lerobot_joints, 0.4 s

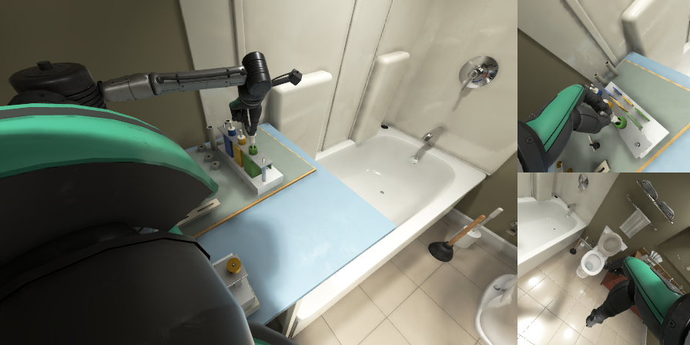R joints 96 73 -43 94 81 -107 16, 423 -420 512, 0 0 -100, 100 0 0, 96, tips 15 -12 123, 21 106 124, 4 106 125, -13 107 122, -28 104 102. L joints 73 92 -73 115 53 -91 94, 403 503 216, 0 0 -100, -34 -94 0, 0, tips 15 -40 124, 24 -53 126, 6 -54 126, -10 -41 60, -22 -41 54. Torso joints 355. Base. Head 50 42. Camera 68 64 558, 46 57 -69, 76 -65 -2
{"right_j1.pos": 96.3, "right_j2.pos": 72.6, "right_j3.pos": -42.6, "right_j4.pos": 93.6, "right_j5.pos": 81.5, "right_j6.pos": -106.6, "right_j7.pos": 15.9, "right_grip.pos": 100, "right_thumb_x.pos": 14.9, "right_thumb_y.pos": -12.0, "right_thumb_z.pos": 123.1, "right_index_x.pos": 21.1, "right_index_y.pos": 105.6, "right_index_z.pos": 124.2, "right_middle_x.pos": 3.9, "right_middle_y.pos": 106.3, "right_middle_z.pos": 125.3, "right_ring_x.pos": -12.6, "right_ring_y.pos": 106.7, "right_ring_z.pos": 121.6, "right_little_x.pos": -28.2, "right_little_y.pos": 104.4, "right_little_z.pos": 102.2, "left_j1.pos": 73.3, "left_j2.pos": 91.6, "left_j3.pos": -72.9, "left_j4.pos": 115.0, "left_j5.pos": 53.1, "left_j6.pos": -90.8, "left_j7.pos": 93.9, "left_grip.pos": 0, "left_thumb_x.pos": 14.9, "left_thumb_y.pos": -40.1, "left_thumb_z.pos": 124.4, "left_index_x.pos": 23.9, "left_index_y.pos": -53.0, "left_index_z.pos": 125.7, "left_middle_x.pos": 6.2, "left_middle_y.pos": -53.7, "left_middle_z.pos": 125.6, "left_ring_x.pos": -9.6, "left_ring_y.pos": -41.4, "left_ring_z.pos": 60.1, "left_little_x.pos": -21.5, "left_little_y.pos": -40.7, "left_little_z.pos": 54.3, "t1.pos": 354.9, "forward.pos": 0.0, "left.pos": 0.0, "turn_left.pos": 0.0, "pan.pos": 49.6, "tilt.pos": 42.1}

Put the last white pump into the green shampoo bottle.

{"right_j1.pos": 96.3, "right_j2.pos": 72.5, "right_j3.pos": -42.6, "right_j4.pos": 93.6, "right_j5.pos": 81.5, "right_j6.pos": -106.6, "right_j7.pos": 15.9, "right_grip.pos": 100, "right_thumb_x.pos": 14.9, "right_thumb_y.pos": -12.0, "right_thumb_z.pos": 123.1, "right_index_x.pos": 21.1, "right_index_y.pos": 105.6, "right_index_z.pos": 124.2, "right_middle_x.pos": 3.9, "right_middle_y.pos": 106.3, "right_middle_z.pos": 125.3, "right_ring_x.pos": -12.6, "right_ring_y.pos": 106.7, "right_ring_z.pos": 121.6, "right_little_x.pos": -28.2, "right_little_y.pos": 104.3, "right_little_z.pos": 102.2, "left_j1.pos": 71.3, "left_j2.pos": 91.6, "left_j3.pos": -74.3, "left_j4.pos": 115.1, "left_j5.pos": 51.7, "left_j6.pos": -88.4, "left_j7.pos": 96.0, "left_grip.pos": 0, "left_thumb_x.pos": 15.2, "left_thumb_y.pos": -45.8, "left_thumb_z.pos": 122.7, "left_index_x.pos": 23.1, "left_index_y.pos": -49.9, "left_index_z.pos": 124.7, "left_middle_x.pos": 6.1, "left_middle_y.pos": -50.9, "left_middle_z.pos": 124.4, "left_ring_x.pos": -9.6, "left_ring_y.pos": -41.5, "left_ring_z.pos": 60.0, "left_little_x.pos": -21.3, "left_little_y.pos": -40.7, "left_little_z.pos": 54.2, "t1.pos": 354.9, "forward.pos": 0.1, "left.pos": 0.1, "turn_left.pos": 0.0, "pan.pos": 49.5, "tilt.pos": 42.0}
